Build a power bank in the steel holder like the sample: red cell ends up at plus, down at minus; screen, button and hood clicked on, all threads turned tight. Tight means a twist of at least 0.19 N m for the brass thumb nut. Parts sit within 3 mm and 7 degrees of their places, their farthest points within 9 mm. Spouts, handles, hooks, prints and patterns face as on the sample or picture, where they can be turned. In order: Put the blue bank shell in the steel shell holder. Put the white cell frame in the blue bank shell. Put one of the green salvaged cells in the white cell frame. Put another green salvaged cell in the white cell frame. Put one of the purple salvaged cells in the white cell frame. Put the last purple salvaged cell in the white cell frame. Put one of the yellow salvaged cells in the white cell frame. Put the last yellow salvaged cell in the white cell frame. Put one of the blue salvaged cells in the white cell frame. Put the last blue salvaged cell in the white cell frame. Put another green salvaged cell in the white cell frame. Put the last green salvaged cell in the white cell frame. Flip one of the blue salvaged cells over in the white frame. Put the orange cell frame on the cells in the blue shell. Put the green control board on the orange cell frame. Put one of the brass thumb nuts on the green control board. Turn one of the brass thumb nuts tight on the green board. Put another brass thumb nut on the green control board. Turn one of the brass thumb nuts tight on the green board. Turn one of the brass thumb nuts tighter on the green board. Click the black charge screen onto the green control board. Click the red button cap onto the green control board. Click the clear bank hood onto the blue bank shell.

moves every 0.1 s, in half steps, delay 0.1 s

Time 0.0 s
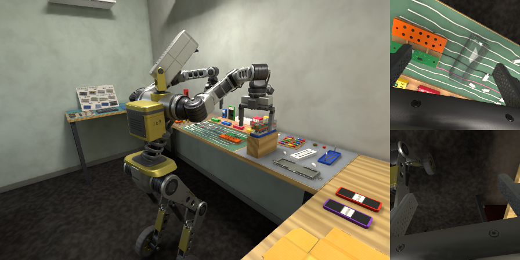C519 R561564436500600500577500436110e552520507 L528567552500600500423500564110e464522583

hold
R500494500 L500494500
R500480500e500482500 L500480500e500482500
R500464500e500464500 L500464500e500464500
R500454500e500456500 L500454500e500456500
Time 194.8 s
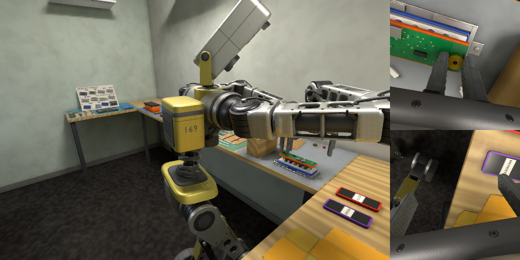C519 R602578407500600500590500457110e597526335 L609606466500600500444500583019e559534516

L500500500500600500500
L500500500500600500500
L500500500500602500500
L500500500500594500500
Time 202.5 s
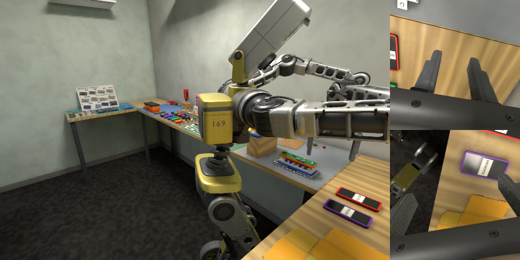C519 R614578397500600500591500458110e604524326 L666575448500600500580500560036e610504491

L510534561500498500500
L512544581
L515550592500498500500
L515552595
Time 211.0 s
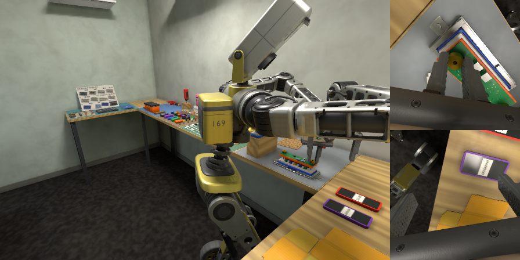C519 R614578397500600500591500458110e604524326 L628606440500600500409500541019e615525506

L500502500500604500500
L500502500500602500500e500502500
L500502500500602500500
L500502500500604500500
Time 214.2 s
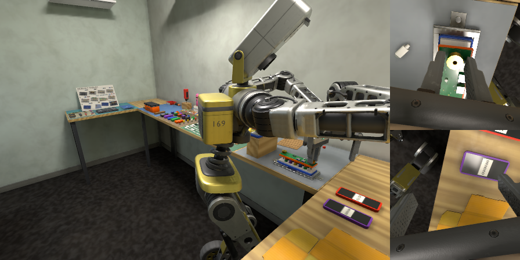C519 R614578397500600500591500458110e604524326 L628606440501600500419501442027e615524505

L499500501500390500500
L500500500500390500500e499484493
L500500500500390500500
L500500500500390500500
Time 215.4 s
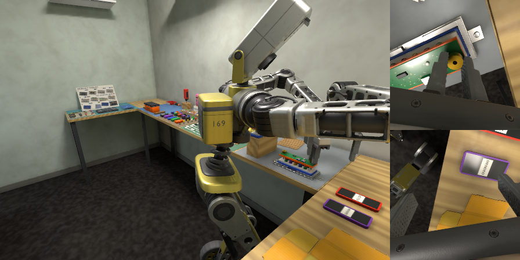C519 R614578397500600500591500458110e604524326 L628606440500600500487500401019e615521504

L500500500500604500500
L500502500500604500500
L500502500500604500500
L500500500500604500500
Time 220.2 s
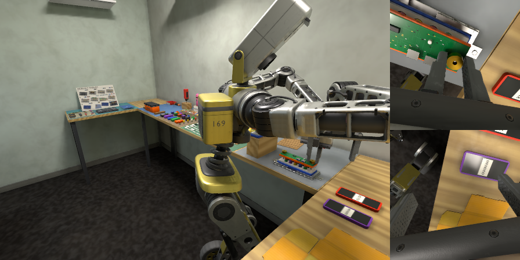C519 R614578397500600500591500458110e604524326 L628606440500600500575500433020e614518503

L500500500500602500500
L500500500500610500500
L500500500500612500500e501508501
L500500500500610500500
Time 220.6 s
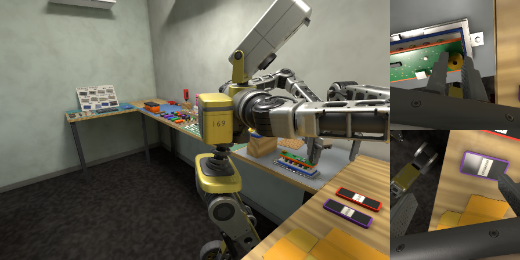C519 R614578397500600500591500458110e604524326 L628606440500600500510500400019e615521504

L500500500500610500500
L500500500500610500500
L500500500500610500500
L500500500500610500500
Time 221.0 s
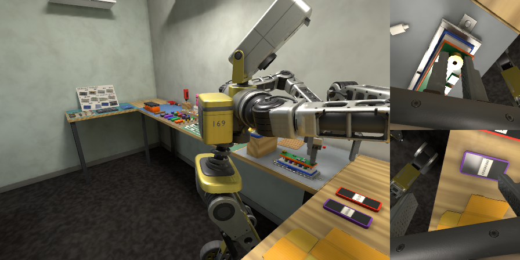C519 R614578397500600500591500458110e604524326 L628606440500600500433500426019e615523505

L500500500500610500500e500504503
L500500500500610500500
L500500500500610500500
L500500500500610500500
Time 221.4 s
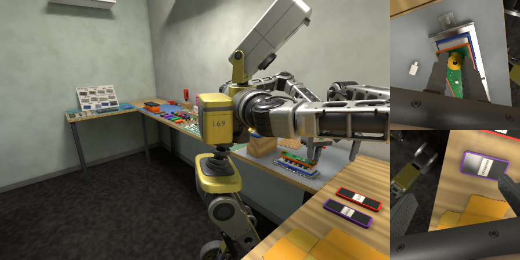C519 R614578397500600500591500458110e604524326 L628606440500600500400500500019e615525506

L500500500500610500500
L500500500500610500500
L500500500500610500500e500500500
L500500500500610500500
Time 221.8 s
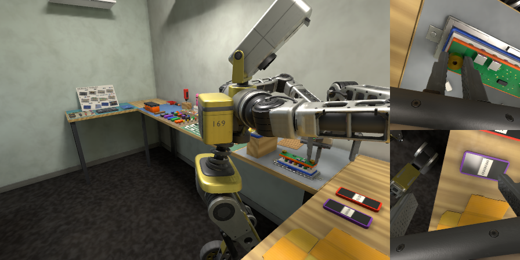C519 R614578397500600500591500458110e604524326 L628606440500600500433500574019e615527507

L500500500500610500500
L500500500500610500500
L500500500500610500500
L500500500500610500500
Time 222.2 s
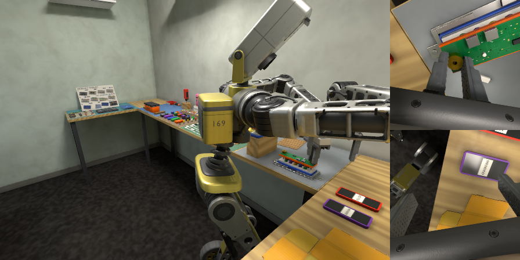C519 R614578397500600500591500458110e604524326 L628606440500600500510500600019e615528507

L500500500500612500500
L500500500500604500500e500500500
L500500500500564500500
L500500500500522500500
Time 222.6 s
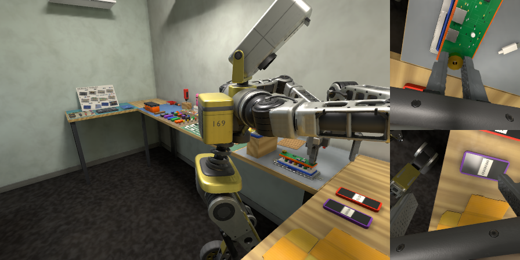C519 R614578397500600500591500458110e604524326 L628606440500600500576500565019e615529507

hold
hold
L500500500500454500510
L500500500500408500508
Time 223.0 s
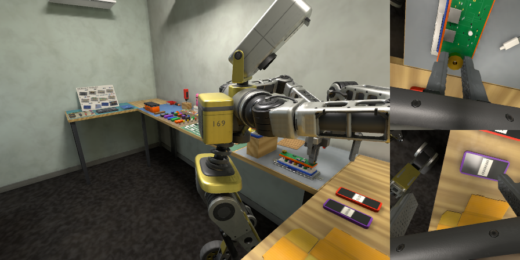C519 R614578397500600500591500458110e604524326 L628606440500600500576500565019e615529507

L500500500500390500500
L500500500500390500500e500490494
L500500500500390500500
L500498500500390500500
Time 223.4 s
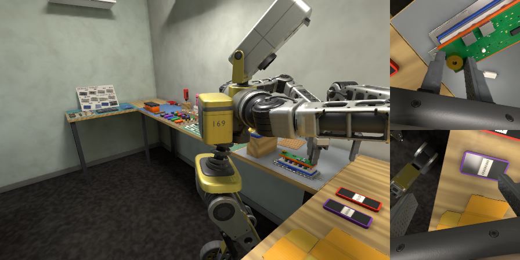C519 R614578397500600500591500458110e604524326 L628606440500600500505500600027e615528507

L500500500500390500500
L500500500500390500500
L500500500500390500500
L500500500500390500500e500490494
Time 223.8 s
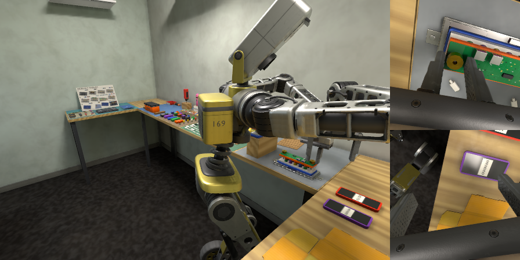C519 R614578397500600500591500458110e604524326 L628606440500600500429500571027e615527506

L500500500500390500500
L500500500500390500500
L500500500500390500500
L500500500500390500500
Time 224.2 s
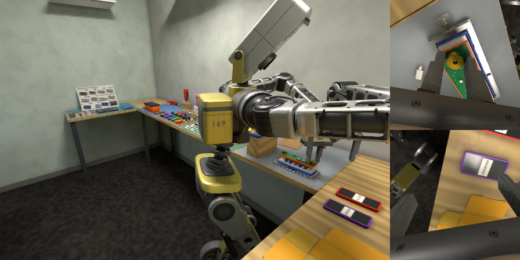C519 R614578397500600500591500458110e604524326 L628606440500600500400500495027e615526506

L500500500500390500500e499486496
L500500500501390499500
L499498499501390499500
L500500500500390500500
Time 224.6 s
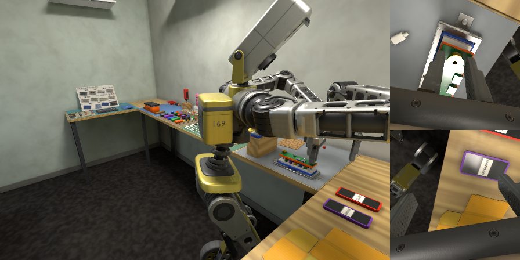C519 R614578397500600500591500458110e604524326 L628606440500600500437501423027e615523505

L501500501500390500500
L500500500500390500500
L500500500499390499500e499486493
L500500500499390499500
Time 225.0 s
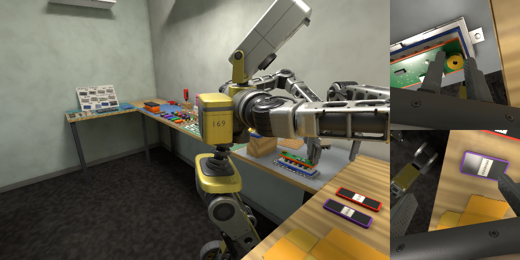C519 R614578397500600500591500458110e604524326 L628606440500600500515500401027e615522504

L500500500500390500500
L500500500500406500473
L500500500500482500500
L500500500501566501500
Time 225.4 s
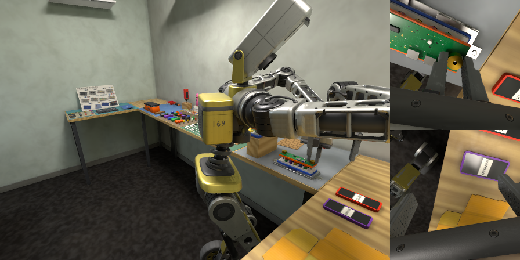C519 R614578397500600500591500458110e604524326 L629606440501600500575500434020e615519503

L500500500501604501500e501508501
L500500500500610500500
L500500500500610500500
L499500501500610500500
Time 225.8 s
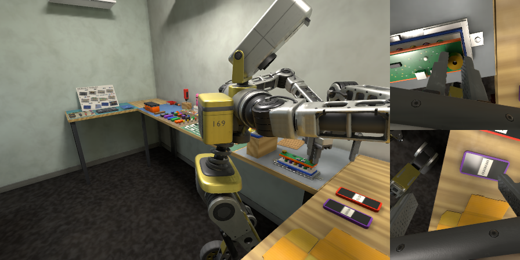C519 R614578397500600500591500458110e604524326 L629606440500600500509500400019e615521503

L499500501500610500500
L500500500500610500500
L500500500500610500500
L500500500500610500500e500504503
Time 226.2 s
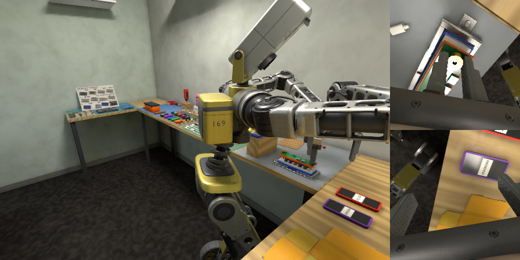C519 R614578397500600500591500458110e604524326 L628606440501600500432500426019e615524505

L500500500500610500500
L500500500500610500500
L500500500500610500500
L500500500500610500500
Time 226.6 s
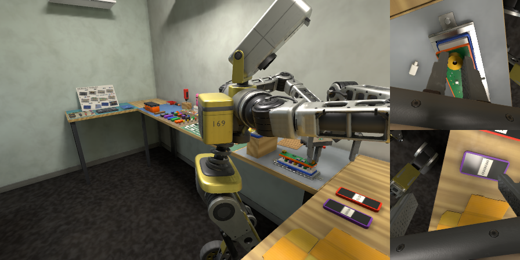C519 R614578397500600500591500458110e604524326 L628606440500600500400500500019e615525506

L500500500500610500500
L500500500500610500500e500502500
L500500500500610500500
L500500500500610500500
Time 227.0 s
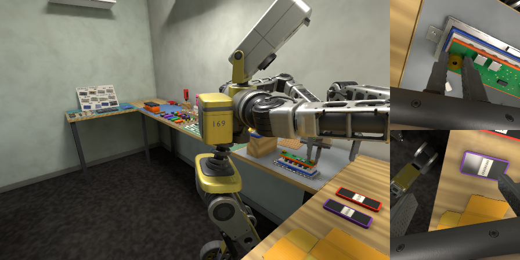C519 R614578397500600500591500458110e604524326 L628606440500600500433500574019e615527507

L500500500500610500500
L500500500500610500500
L500500500500610500500
L501500499500610500500e500498500
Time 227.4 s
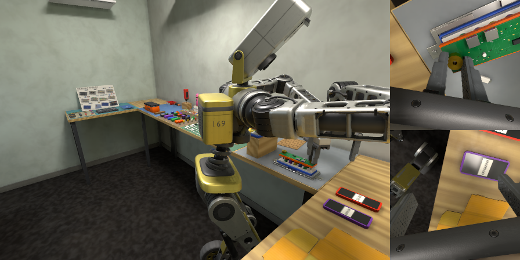C519 R614578397500600500591500458110e604524326 L628606440500600500510500600019e615529507

L501500499500610500500
L500500500500604500500
L500500500500564500500
L500500500500522500500
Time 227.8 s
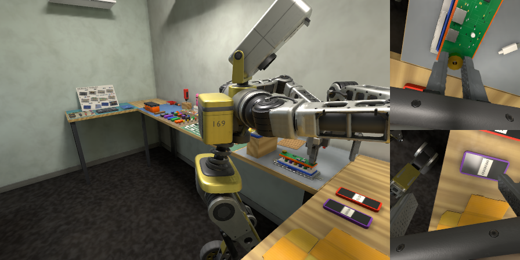C519 R614578397500600500591500458110e604524326 L628606440499600500576500565019e615529507

hold
hold
L500500500500454500510
L500500500500408500508
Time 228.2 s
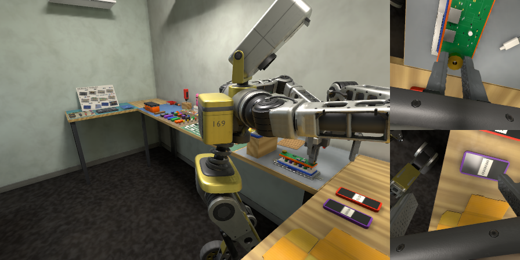C519 R614578397500600500591500458110e604524326 L628606440499600500576500565019e615529507

L500500500500392500500
L500500500500390500500e500488494
L500500500500390500500
L500500500500390500500
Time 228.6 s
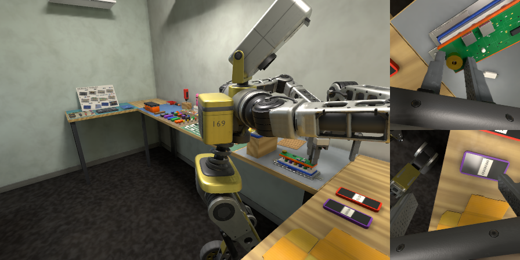C519 R614578397500600500591500458110e604524326 L628606440500600500505500600027e615528507

L499500501500390500500
L500500500500390500500
L500500500500390500500
L500500500500390500500
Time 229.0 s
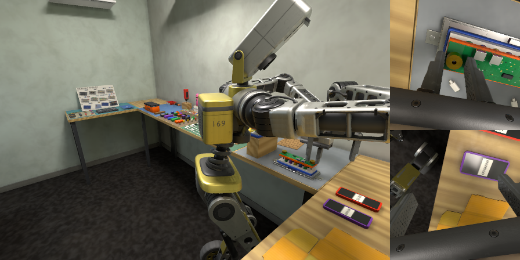C519 R614578397500600500591500458110e604524326 L628606440500600500429500571027e615527507

L500500500500390500500e500490494
L500500500500390500500
L501498499500390500500
L500500500500390500500
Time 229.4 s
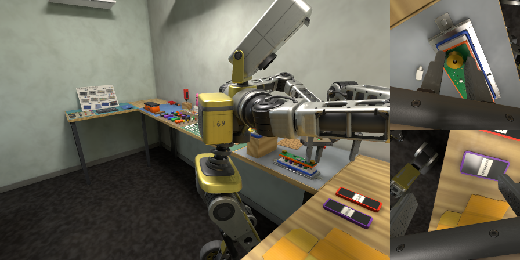C519 R614578397500600500591500458110e604524326 L628606440500600500400500495027e615526506

L500500500500390500500e500490492
L500500500500390500500
L501498499500390500500
L500500500500390500500
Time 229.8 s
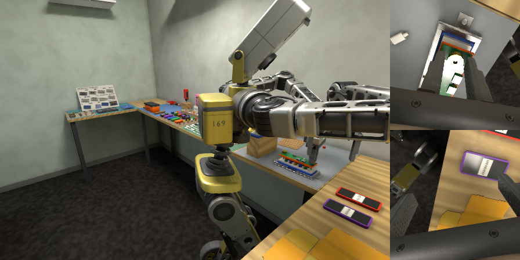C519 R614578397500600500591500458110e604524326 L628606440500600500436500423027e615524505

L500500500500390500500e499486493
L499500501500390500500
L500500500500390500500
L500500500500390500500
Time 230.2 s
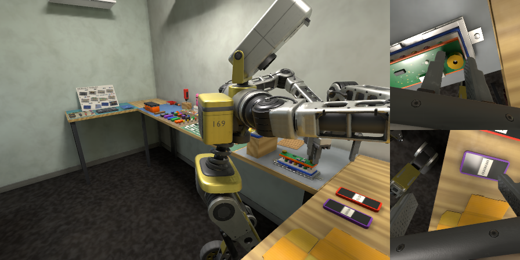C519 R614578397500600500591500458110e604524326 L628606440500600500515500401027e615521504

L500500500500390500500
L500500500500406500473
L500500500500482500500
L500500500500564500500
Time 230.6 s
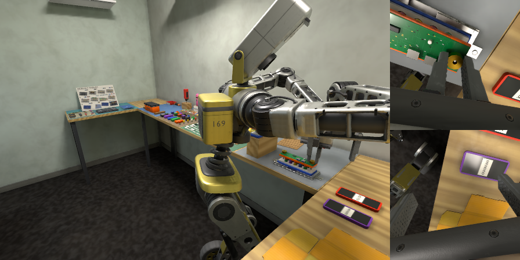C519 R614578397500600500591500458110e604524326 L628606440500600500575500433019e615519503

L500500500500602500500e501506501
L500500500500610500500
L500500500500612500500
L500500500500610500500
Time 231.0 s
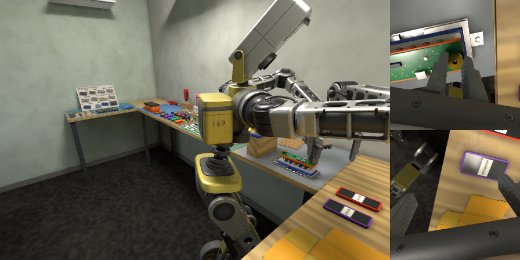C519 R614578397500600500591500458110e604524326 L628606440500600500509500400019e615521504

L500500500500610500500
L500500500500610500500
L500500500500610500500
L500500500500610500500
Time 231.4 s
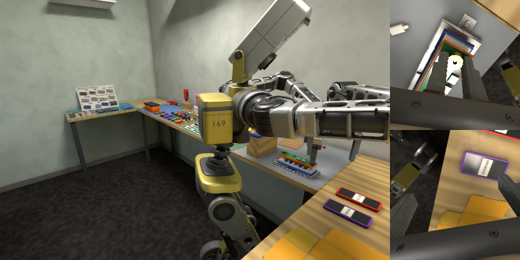C519 R614578397500600500591500458110e604524326 L628606440500600500433500426019e615524505

L500500500500610500500e500502500
L500500500500610500500
L500500500500610500500
L500500500500610500500
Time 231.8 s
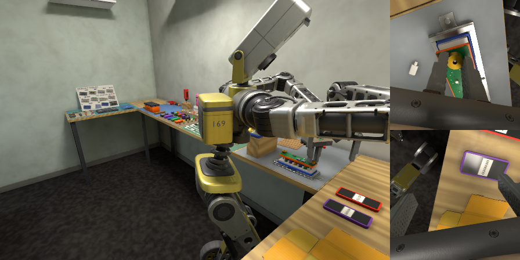C519 R614578397500600500591500458110e604524326 L628606440500600500400500500019e615525506

L500500500500610500500
L500500500500610500500
L500500500500610500500e500500500
L500500500500610500500
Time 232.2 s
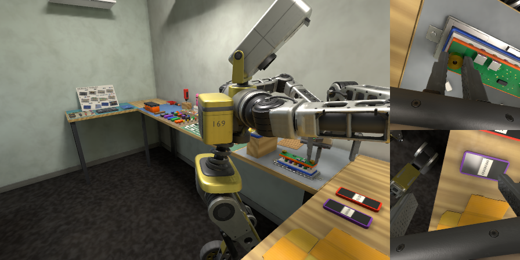C519 R614578397500600500591500458110e604524326 L628606440500600500433500574019e615527507

L500500500500610500500
L500500500500610500500
L500500500500610500500
L500500500500610500500
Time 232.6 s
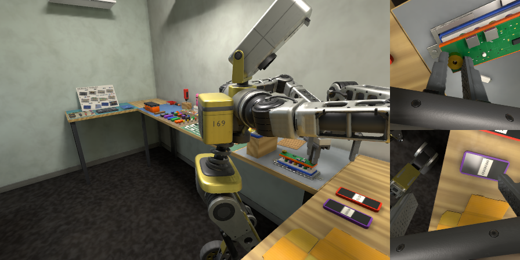C519 R614578397500600500591500458110e604524326 L628606440500600500510500600019e615528507

L500500500500612500500
L500500500500604500500e500498500
L500500500500564500500
L500500500500522500500
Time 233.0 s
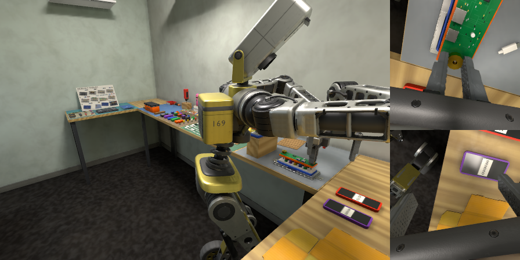C519 R614578397500600500591500458110e604524326 L628606440500600500576500565019e615529507

hold
hold
L500500500500454500510
L500500500500408500508
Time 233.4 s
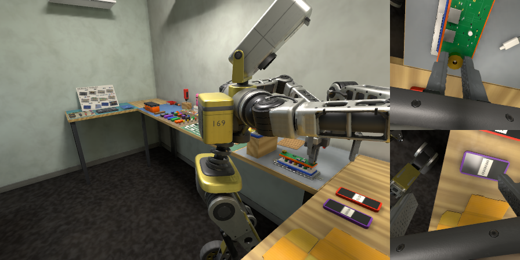C519 R614578397500600500591500458110e604524326 L628606440500600500576500565019e615529507

L500500500500390500500
L500500500500390500500
L500500500500390500500e500490494
L500500500500390500500
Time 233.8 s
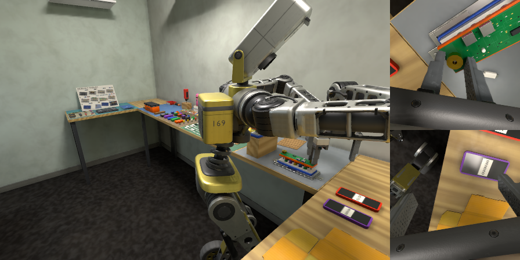C519 R614578397500600500591500458110e604524326 L628606440500600500505500600027e615529507

L500498500500390500500
L500500500500390500500
L500500500500390500500
L500500500499390499500
